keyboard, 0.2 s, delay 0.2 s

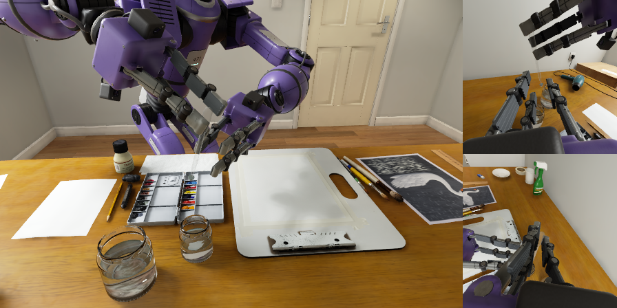R -45 136 365, 70 57 -42, -51 -2 -86, 11. L -33 220 431, -46 6 -89, -84 -36 41, 30. Camera 416, 0 47 88, 100 1 0

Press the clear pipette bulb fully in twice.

R> x1 L> s1
